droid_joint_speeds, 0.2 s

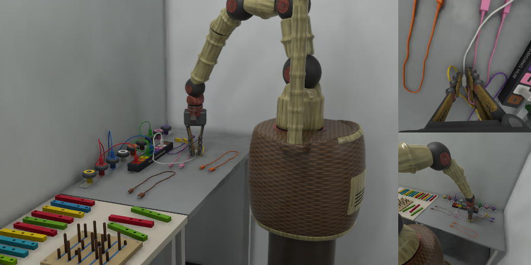R joints 14 12 69 68 -7 27 52, 552 -147 24, 4 -7 -100, 87 49 0, 17. Torso joints 296. Base. Camera -620 1695 734, 51 -81 -28, -85 -53 0

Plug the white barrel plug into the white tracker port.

[0.00, 0.00, -0.02, 0.00, 0.00, 0.03, 0.02, 0.87, 0.000, 0.000, 0.000, 0.00]
